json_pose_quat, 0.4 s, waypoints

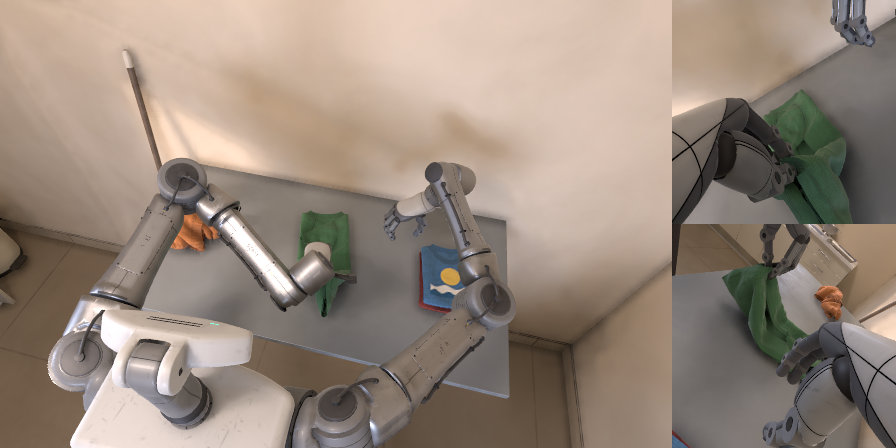R 686 -299 142, 0 0 -100, -26 97 0, 53, tips 13 16 134, 25 85 135, 7 86 135, -11 86 132. L 502 -99 146, 5 1 -100, -97 -23 -5, 0, tips 19 -51 131, 25 -64 137, 6 -57 135, -11 -52 131. Base. Camera -61 -253 1104, 60 13 -79, 22 -97 1
{"right": {"position": [0.686, -0.299, 0.142], "rotation": [0.001, 0.132, -0.991, 0.000], "gripper": 0.053, "thumb": [0.013, 0.016, 0.134], "index": [0.025, 0.085, 0.135], "middle": [0.007, 0.086, 0.135], "ring": [-0.011, 0.086, 0.132]}, "left": {"position": [0.502, -0.099, 0.146], "rotation": [0.021, -0.782, 0.622, -0.017], "gripper": 0.000, "thumb": [0.019, -0.051, 0.131], "index": [0.025, -0.064, 0.137], "middle": [0.006, -0.057, 0.135], "ring": [-0.011, -0.052, 0.131]}, "base": [0.000, 0.000, 0.000]}

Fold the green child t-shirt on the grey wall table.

{"right": {"position": [0.686, -0.298, 0.142], "thumb": [0.013, 0.017, 0.134], "middle": [0.007, 0.085, 0.135], "ring": [-0.011, 0.085, 0.132]}, "left": {"position": [0.489, -0.102, 0.128], "rotation": [0.027, -0.782, 0.622, -0.020], "thumb": [0.022, -0.076, 0.117], "index": [0.021, -0.038, 0.126], "middle": [0.006, -0.048, 0.130]}, "base": [0.000, -0.001, 0.001]}
